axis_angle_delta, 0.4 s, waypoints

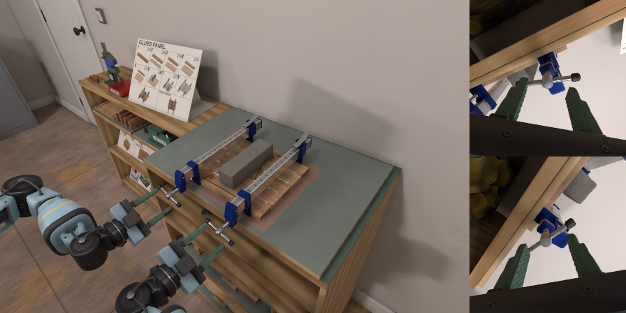R 632 -98 43, 100 1 1, -1 78 62, 53. L 625 102 43, 100 -1 -1, 1 79 61, 53. Base. Camera 387 -444 612, 56 56 -61, 67 -74 -6

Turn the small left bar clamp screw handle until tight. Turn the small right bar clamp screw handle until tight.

right position: 0.9 0.2 -0.1; rotation: -1.00 -0.01 0.00 55.3
left position: 1.0 0.1 0.1; rotation: -1.00 0.00 0.00 55.4
base: 0.0 0.0 0.0
